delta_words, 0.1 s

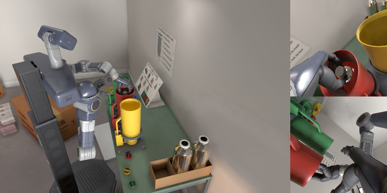R -251 755 1178, 90 2 43, -43 1 90, 96, tips 15 -26 115, 21 120 116, 4 120 117, -12 121 113, -28 114 95. L -136 824 1233, 5 100 1, -99 5 -9, 39, tips 15 -20 124, 24 -73 125, 6 -73 125, -10 -41 65, -22 -40 58. Base. Camera 1779, 1 57 82, 100 -2 0

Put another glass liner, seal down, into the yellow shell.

R right 0 close 1t499500500i500500500m500500500r500500500l500502498 L up 1 open 1t500502500i500498500m500498500r500500500l501500501 B500500500
